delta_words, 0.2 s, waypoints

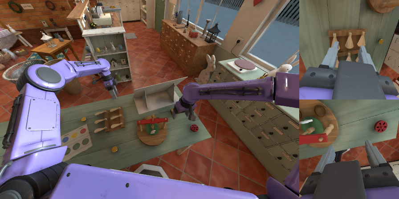R 187 532 301, 0 100 0, 98 0 22, 76. L -249 547 476, 20 93 -31, 13 -34 -93, 50. Base. Camera 1530, 0 78 62, 100 0 0

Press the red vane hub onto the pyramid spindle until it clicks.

R right 53 down 31 away 2 cw 1 L right 0 tipaway 0 B500500500
